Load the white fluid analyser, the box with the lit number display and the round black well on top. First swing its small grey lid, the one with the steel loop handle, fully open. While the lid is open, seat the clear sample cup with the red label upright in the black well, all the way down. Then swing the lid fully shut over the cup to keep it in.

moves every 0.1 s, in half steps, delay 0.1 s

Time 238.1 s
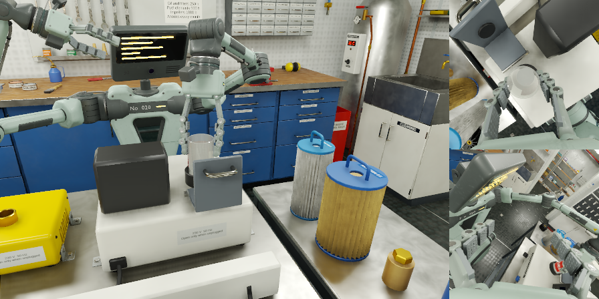C524 R423524470579541545559465427116e337575444 L489568403496595469401500513055e525539494

L500516500e504500505
L500514500
hold
L500506500
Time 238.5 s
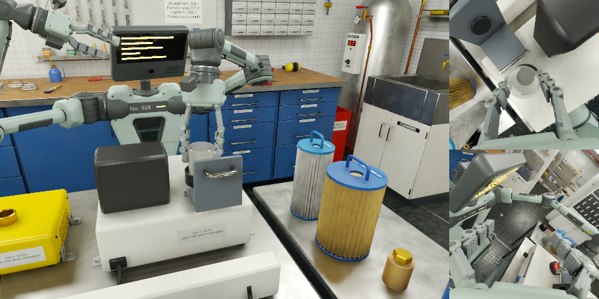C524 R423524470579541545559465427116e337575444 L489571403496595469401500513055e527540495

hold
hold
L500500500
hold
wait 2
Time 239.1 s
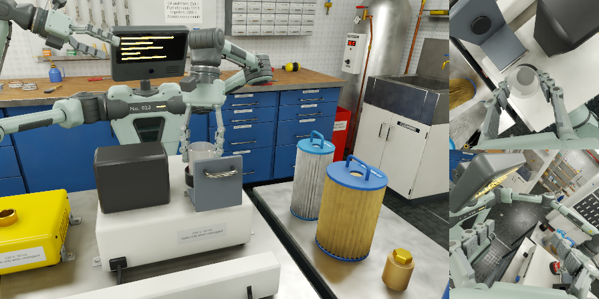C524 R423524470579541545559465427116e337575444 L489571403496595469401500513055e526540495

L500500500500500500523
hold
hold
hold
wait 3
